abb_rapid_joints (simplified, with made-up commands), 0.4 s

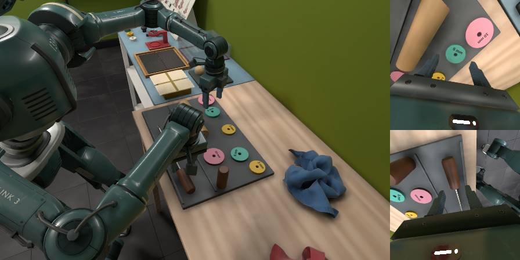R joints 74 22 -78 93 -96 90 -53, 442 -22 82, -10 16 -98, -85 -53 0, 48. L joints 88 53 -95 90 88 -83 5, 504 300 79, 0 0 -100, 54 84 0, 73. Torso joints 360. Base. Camera 530 -461 655, -9 71 -70, 99 13 1
T_ROB_R: MoveAbsJ [73.9,21.7,-77.7,92.5,-96.0,90.3,-52.8], v10, fine, tool0;
T_ROB_R: g_MoveTo 47.5;
T_ROB_L: MoveAbsJ [87.6,52.7,-95.2,89.7,88.5,-82.7,4.6], v10, fine, tool0;
T_ROB_L: g_MoveTo 73.0;
Set_torso [360.0];
Set_base [0.0,0.0,0.0];

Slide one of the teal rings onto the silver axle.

T_ROB_R: MoveAbsJ [69.5,21.7,-80.5,90.5,-100.1,85.5,-54.5], v150, fine, tool0;
T_ROB_L: MoveAbsJ [82.9,51.0,-97.8,86.7,86.0,-76.1,3.8], v150, fine, tool0;
Set_torso [362.7];
Set_base [0.1,0.1,0.0];
